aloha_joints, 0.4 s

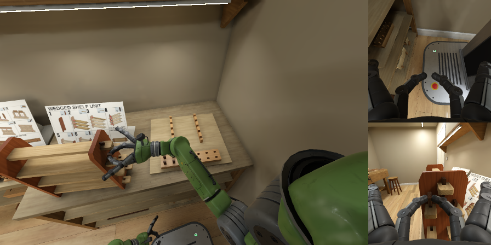R joints -19 -40 78 65 106 -71 33, 438 154 1100, 18 98 5, 98 -18 -1, 126, tips 19 -102 130, 18 101 130, -18 9 146, -18 -10 146. L joints 35 -22 11 54 63 -91 -28, 182 93 544, 0 -71 -71, -100 0 0, 126, tips 18 100 131, 18 -101 130, -18 -13 146, -18 12 146. Torso joints 710. Base. Head -18 48. Camera 106 -24 1555, 64 -21 -74, -31 -95 0
[0.619, -0.383, 0.198, 0.941, 1.107, -1.593, -0.488, 1.00, 0.018, 0.100, 0.131, 0.018, -0.101, 0.130, -0.018, -0.013, 0.146, -0.018, 0.012, 0.146, -0.326, -0.702, 1.360, 1.127, 1.858, -1.248, 0.575, 1.00, 0.019, -0.102, 0.130, 0.018, 0.101, 0.130, -0.018, 0.009, 0.146, -0.018, -0.010, 0.146, 0.710, 0.000, 0.000, 0.000, -0.315, 0.836]

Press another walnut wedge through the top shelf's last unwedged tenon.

[0.619, -0.383, 0.197, 0.941, 1.107, -1.593, -0.488, 1.00, 0.018, 0.101, 0.131, 0.018, -0.101, 0.130, -0.018, -0.014, 0.146, -0.018, 0.013, 0.146, -0.331, -0.695, 1.362, 1.123, 1.836, -1.246, 0.570, 1.00, 0.019, -0.101, 0.130, 0.018, 0.101, 0.131, -0.018, -0.004, 0.139, -0.018, 0.004, 0.139, 0.710, 0.000, 0.000, 0.000, -0.315, 0.837]
